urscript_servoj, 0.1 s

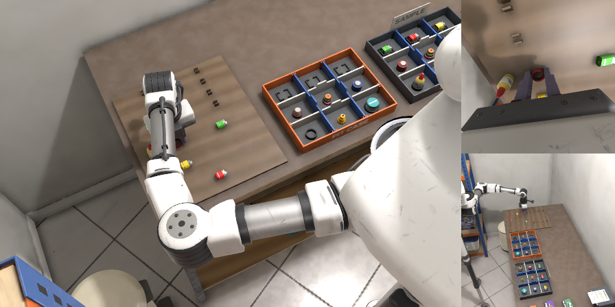R joints -66 84 97 98 -83 -84 -19, 738 146 29, 0 0 -100, -25 -97 0, 25. Torso joints 655. Base. Camera 122 418 1085, 41 -29 -87, -65 -76 -5
servoj([-1.1476, 1.4678, 1.6920, 1.7124, -1.4524, -1.4661, -0.3246])
rq_move(198)
set_torso([0.655])
set_base([0.000, 0.000, 0.0000])

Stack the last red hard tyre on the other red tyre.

servoj([-1.1493, 1.5066, 1.6621, 1.7592, -1.4923, -1.4943, -0.3635])
rq_move(255)
